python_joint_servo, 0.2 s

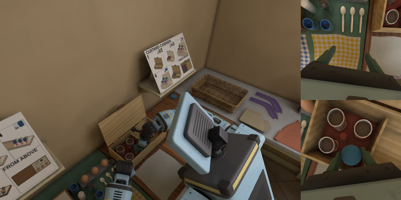R joints 126 7 -96 82 -100 69 -137, 585 67 78, 32 21 -92, 57 -82 1, 59. L joints 112 69 -62 126 89 -98 45, 445 315 150, 22 -4 -98, -18 -98 0, 91. Torso joints 338. Base. Camera 15 581 1141, 51 -57 -65, -75 -67 0
right.servo_j([2.203, 0.126, -1.673, 1.431, -1.752, 1.200, -2.394])
right.gripper.move(0.059)
left.servo_j([1.953, 1.211, -1.086, 2.205, 1.555, -1.712, 0.789])
left.gripper.move(0.091)
torso.move(0.338)
base.move(0.000, 0.000, 0.000)

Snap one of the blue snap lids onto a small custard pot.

right.servo_j([2.184, 0.125, -1.681, 1.423, -1.756, 1.185, -2.399])
right.gripper.move(0.049)
left.servo_j([1.953, 1.209, -1.086, 2.200, 1.555, -1.712, 0.787])
